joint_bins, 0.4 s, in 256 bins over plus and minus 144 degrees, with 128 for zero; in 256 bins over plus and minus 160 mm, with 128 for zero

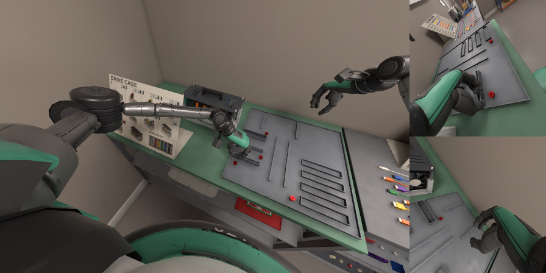R joints 52 38 -28 83 49 -79 3, 609 -274 236, 0 -1 -100, 96 27 -1, 28, tips 15 25 124, 24 68 125, 7 68 125, -10 40 66, -21 39 60. L joints 74 32 -98 90 95 -40 -35, 438 -16 58, 0 0 -100, -10 99 0, 22, tips 15 -28 124, 24 -65 125, 6 -65 125, -10 -40 66, -21 -39 60. Torso joints 366. Base. Head 17 49. Camera 86 22 570, 61 19 -77, 28 -96 -1

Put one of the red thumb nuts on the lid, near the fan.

128 128 128 128 128 128 128 73 128 128 128 128 128 128 128 128 128 128 128 128 128 128 128 127 129 126 131 122 132 136 58 128 128 128 128 128 128 128 128 128 128 128 128 128 128 128 128 128 128 128 128 128
